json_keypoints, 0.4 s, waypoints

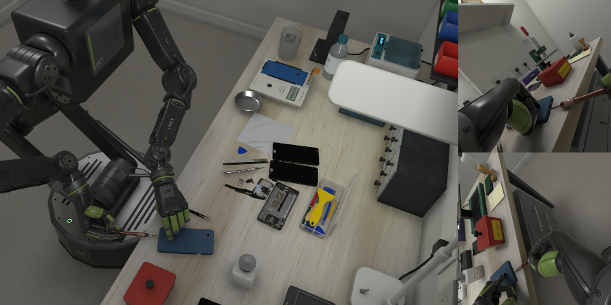R 319 -365 768, 96 16 -25, -7 -68 -73, 0, tips 19 46 121, 21 60 127, 4 53 124, -9 40 66, -22 39 59. L 453 -325 767, 40 -47 -79, -53 58 -62, 0, tips 22 -44 80, 17 -49 125, 6 -43 74, -10 -40 66, -22 -39 60. Camera 715 -805 1783, -17 62 -77, 92 37 9
{"right": {"points": [204.3, -384.7, 798.0, 319.7, -358.5, 775.4, 318.2, -372.2, 760.9], "thumb": [19.2, 45.9, 120.6], "index": [20.9, 59.7, 126.5], "middle": [4.2, 52.5, 123.7], "ring": [-9.5, 40.0, 65.9], "little": [-21.6, 39.0, 59.3]}, "left": {"points": [405.1, -268.9, 861.7, 447.9, -319.1, 761.0, 458.6, -330.7, 773.3], "thumb": [21.6, -44.2, 80.1], "index": [16.9, -49.1, 124.9], "middle": [6.0, -43.4, 74.4], "ring": [-10.1, -40.0, 66.3], "little": [-22.2, -38.6, 59.7]}}

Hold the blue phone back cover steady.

{"right": {"points": [207.2, -383.9, 797.4, 322.6, -357.8, 774.8, 321.1, -371.4, 760.3], "thumb": [16.7, 60.5, 113.6], "index": [19.8, 47.1, 122.1], "middle": [4.9, 45.5, 119.9], "ring": [-9.6, 40.0, 65.8], "little": [-21.5, 38.9, 59.3]}, "left": {"points": [406.0, -268.4, 844.5, 447.6, -316.2, 742.1, 458.5, -328.0, 754.0], "thumb": [21.5, -44.2, 80.1], "index": [21.9, -28.8, 115.0], "middle": [5.7, -43.7, 74.4], "ring": [-10.0, -40.3, 67.0], "little": [-21.7, -38.6, 60.3]}}
